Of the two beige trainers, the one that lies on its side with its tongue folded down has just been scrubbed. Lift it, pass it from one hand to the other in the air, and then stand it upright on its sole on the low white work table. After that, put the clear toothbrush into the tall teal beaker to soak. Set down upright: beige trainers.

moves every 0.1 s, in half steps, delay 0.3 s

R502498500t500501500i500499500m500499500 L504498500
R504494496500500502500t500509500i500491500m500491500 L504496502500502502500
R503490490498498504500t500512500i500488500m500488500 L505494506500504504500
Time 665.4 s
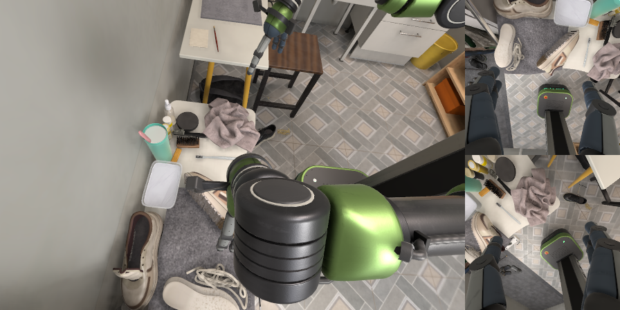C564 R537611385495600500562503578126t500425646i512574647m488574647e636554381 L511601272492600501509500600126t500575645i512426647m488426647e601534259

R505480475495494509500t500511500i500489500m500489500 L510488515499510510500
R505468459493490513500t500501500i500501500m500501500 L513482525500516516500
R509452439490484519500t500508501i500494501m500494501 L518476536499524522500
R511438420487480524500t500503499i500497499m500497499 L521468546499530530500
R513426402481476530500t500503499i500497499m500497499 L526464555500536536500
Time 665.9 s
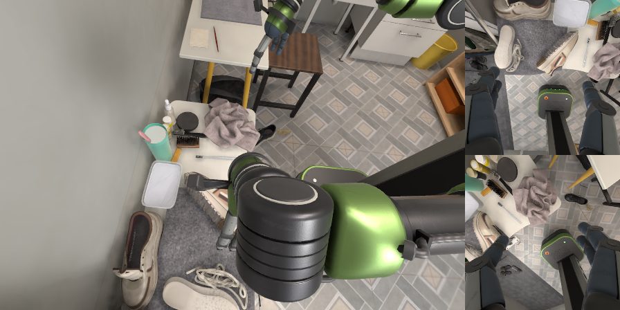C564 R537610384494600499561505579108t500436646i512562647m488562647e637554381 L511601273490599501511500599126t500575645i512426647m488426647e602535259

R512416390480474533500 L529458563501542540500
R513412382478472535500t500512501i500491501m500491501 L530458565499544542500
R513408380476472537500t500501500i500499500m500499500 L527458563499542540500
R512408378476472537500t500498500 L524464556500538536500
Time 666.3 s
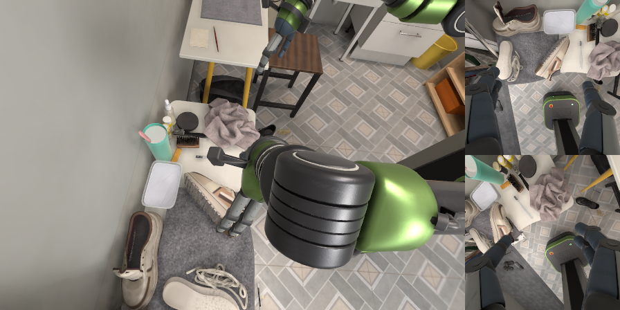C564 R538601372482598491552517584101t500441646i512559647m488559647e643557378 L514597279475597503525503597126t500575645i512426647m488426647e610542262

R512408378474472537500 L520468548499532530500
R512410378474472535500 L516476536501526524500
R512408378472472535500 L513482527500518518500
R511412382474474533500 L508490517
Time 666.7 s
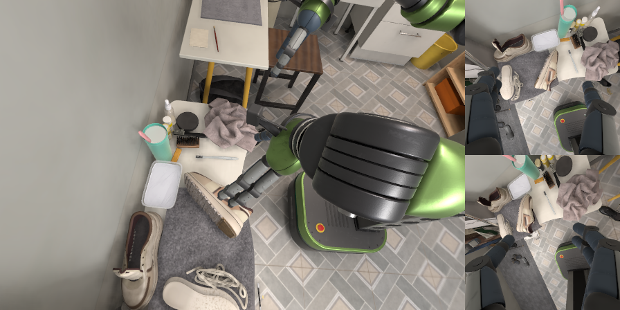C564 R539589356468592478536533587093t500445646i512555647m488555647e649559375 L517591288458590509543511590126t500575645i512426647m488426647e620549265

R511416388473476531500
R511426400477478529500 L502496504500502502500
R509436416481482524500
R507452437484486518500
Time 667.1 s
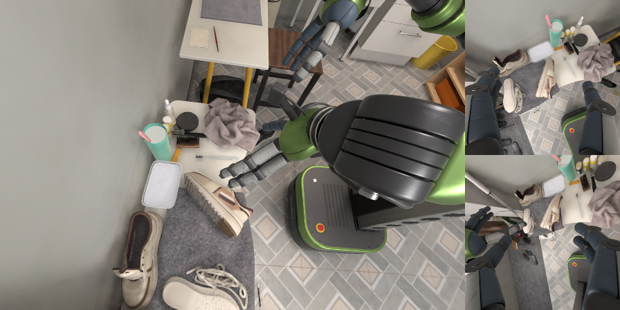C564 R541573333455579458512552584100t500441646i512558647m488558647e652560372 L519587295448584516553517583126t500575645i512426647m488426647e624552265

R505464455487490514500
R505478471
hold
hold
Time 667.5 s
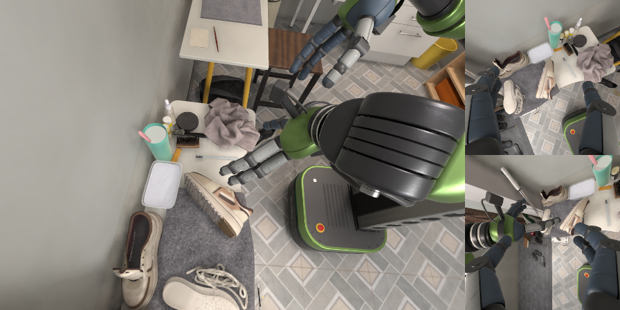C564 R542562319450567445496562579100t500441646i512558647m488558647e652560371 L519587295447583517554518582126t500575645i512426647m488426647e624552266

hold
hold
hold
hold
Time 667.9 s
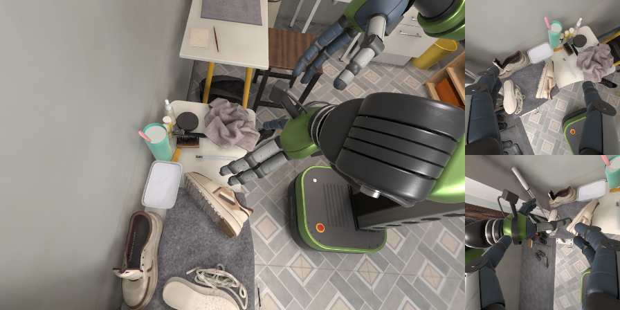C564 R542559315449563441491564576100t500441646i512558647m488558647e652560370 L519587295447583517554518582126t500575645i512426647m488426647e624552266

R504498502 L504498500
L504496500
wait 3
L502500500
R502504500 L502504500
R502510500e496512500 L502512500e498510500
R504522500e496522500 L504520500e498522500
R504532500e496536500 L504532500e496536500
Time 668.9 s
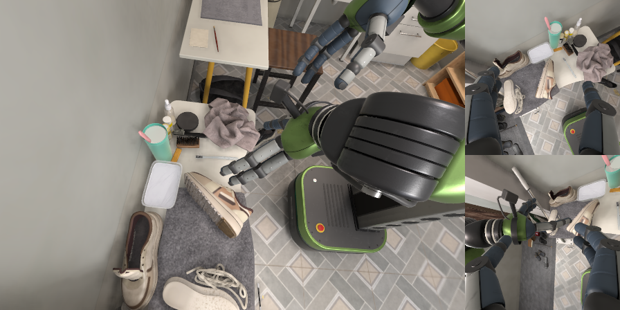C564 R542559315449563441492564576100t500441646i512558647m488558647e652560370 L519586295447583517554518582126t500575645i512426647m488426647e625552266

R502542500e496546500 L502540500e496544500
R502552502e496552500 L502552502e496552500
R502560502e498556500 L502562502e498556500
R502566502e500558500 L502568502e498556500
